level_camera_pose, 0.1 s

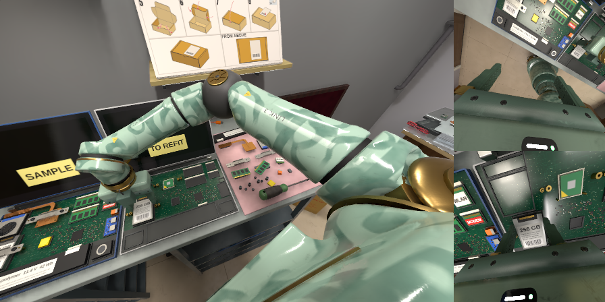R -263 452 211, 0 100 0, 94 0 34, 54. L -416 208 10, 0 100 0, 81 0 59, 110. Base. Head -36 46. Camera 480, 0 72 69, 100 0 0
R434613303500600500594500534054 L396552253500600500581500559110 B500500500 E500500

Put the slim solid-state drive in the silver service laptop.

R434613303500600501594500534069 E501500
